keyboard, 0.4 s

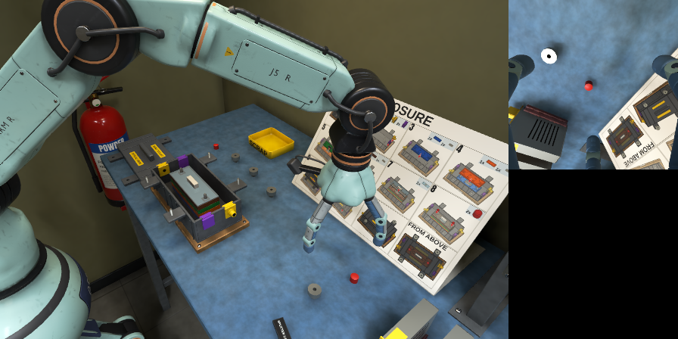R 143 456 427, 0 100 0, 81 0 59, 127, tips 0 -71 147, 62 36 147, -62 36 148. Base. Camera 581, -1 60 80, 100 2 0

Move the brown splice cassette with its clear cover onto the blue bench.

> a81 f1 w55 x26 thumb 0 6 0 index -13 -7 0 middle 12 -6 0
